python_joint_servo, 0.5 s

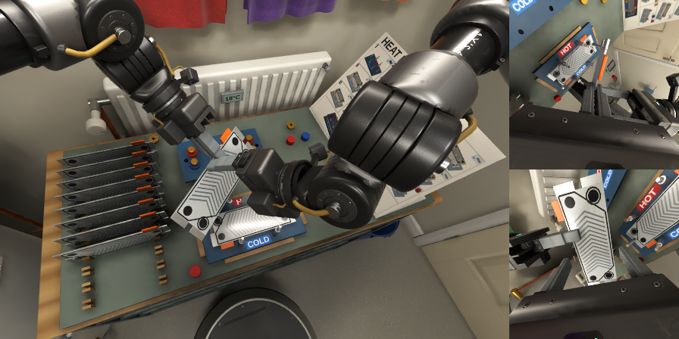R joints 96 12 -104 136 -64 -49 -108, 437 10 250, 50 50 -71, -50 -49 -71, 88. L joints 91 13 -100 72 -67 47 111, 502 17 240, -51 -49 -71, -50 -50 71, 3. Torso joints 812. Base. Camera 268 73 638, 42 -25 -87, -32 -94 12
right.servo_j([1.678, 0.203, -1.820, 2.370, -1.117, -0.853, -1.882])
right.gripper.move(0.088)
left.servo_j([1.588, 0.224, -1.748, 1.254, -1.164, 0.827, 1.929])
left.gripper.move(0.003)
torso.move(0.812)
base.move(0.000, 0.000, 0.000)

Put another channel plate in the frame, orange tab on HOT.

right.servo_j([1.676, 0.203, -1.819, 2.368, -1.115, -0.853, -1.883])
left.servo_j([1.588, 0.227, -1.746, 1.258, -1.163, 0.826, 1.928])
left.gripper.move(0.000)
